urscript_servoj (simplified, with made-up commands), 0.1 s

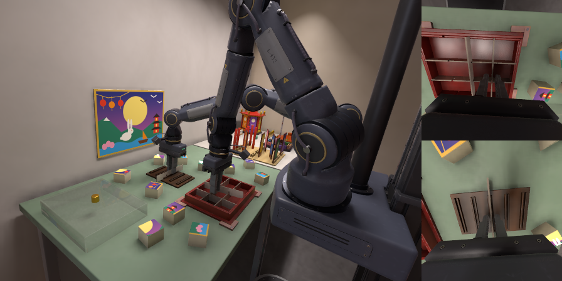R joints -33 92 -20 29 4 70 117, 597 126 33, 0 0 -100, 100 6 0, 14. L joints -20 40 -18 127 -29 18 35, 349 166 60, 0 0 -100, -1 100 0, 15. Torso joints 542. Base. Camera 27 704 404, 53 -80 -27, -81 -58 10
right: servoj([-0.5800, 1.6063, -0.3563, 0.5090, 0.0678, 1.2151, 2.0357])
right: rq_move(222)
left: servoj([-0.3472, 0.7037, -0.3068, 2.2193, -0.5070, 0.3176, 0.6091])
left: rq_move(221)
set_torso([0.542])
set_base([0.000, 0.000, 0.0000])

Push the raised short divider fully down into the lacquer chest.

right: servoj([-0.5794, 1.6072, -0.3564, 0.5074, 0.0678, 1.2158, 2.0356])
left: servoj([-0.3247, 0.6414, -0.2282, 2.2164, -0.5636, 0.4035, 0.4568])
left: rq_move(130)
